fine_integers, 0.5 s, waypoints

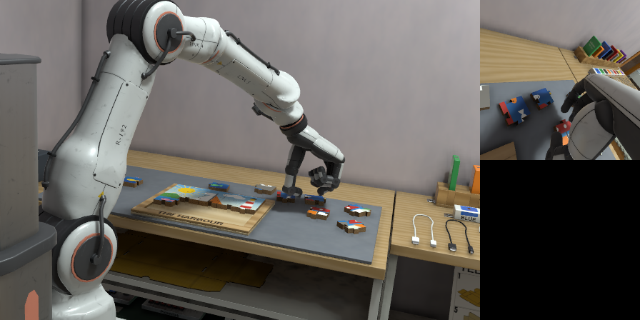R 674 -273 45, 0 0 -100, 67 -74 0, 27, tips 23 33 155, 24 101 157, 9 61 105, -14 57 94, -30 55 85. Base. Camera -592 -445 434, 93 27 -24, 29 -95 8
67391,-27278,4456,29299,11330,16,2709,2301,3265,15507,2352,10059,15678,920,6148,10524,-1396,5716,9352,-3036,5539,8452,0,0,0

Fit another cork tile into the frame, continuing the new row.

72084,-37536,3357,27610,14612,118,2736,2298,3274,15505,2351,10028,15687,921,6149,10535,-1405,5687,9278,-2950,5550,8388,2,-7,-1
